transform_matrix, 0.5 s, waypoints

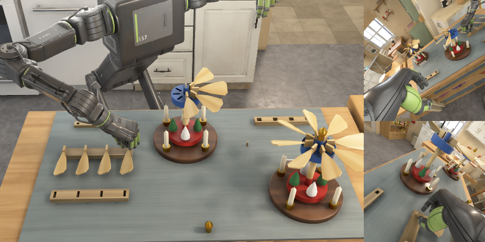R 449 -307 56, -8 5 -100, 53 85 0, 4, tips 15 33 124, 16 61 125, 6 43 74, -10 40 66, -21 39 59. L 360 268 310, 0 0 -100, -87 49 0, 32, tips 15 -23 124, 24 -71 125, 6 -70 126, -10 -40 66, -21 -39 60. Base. Camera 1348 -704 1008, -63 42 -66, 55 83 0
right matrix: -0.844 0.531 -0.076 0.449 0.529 0.847 0.046 -0.307 0.089 -0.001 -0.996 0.056; gripper: 0.004; thumb: 0.015 0.033 0.124; index: 0.016 0.061 0.125; middle: 0.006 0.043 0.074; ring: -0.010 0.040 0.066; little: -0.021 0.039 0.059
left matrix: -0.493 -0.870 0.002 0.360 -0.870 0.493 -0.004 0.268 0.002 -0.004 -1.000 0.310; gripper: 0.032; thumb: 0.015 -0.023 0.124; index: 0.024 -0.071 0.125; middle: 0.006 -0.070 0.126; ring: -0.010 -0.040 0.066; little: -0.021 -0.039 0.060
base: 0.000 0.000 0.000

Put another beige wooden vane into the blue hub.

right matrix: -0.843 0.532 -0.075 0.449 0.530 0.847 0.046 -0.307 0.089 -0.001 -0.996 0.044; gripper: 0.003; thumb: 0.015 0.035 0.124; index: 0.016 0.059 0.125; ring: -0.010 0.040 0.065
left matrix: -0.493 -0.870 0.003 0.360 -0.870 0.493 -0.004 0.268 0.003 -0.004 -1.000 0.310; gripper: 0.033; middle: 0.006 -0.071 0.126; little: -0.022 -0.039 0.059
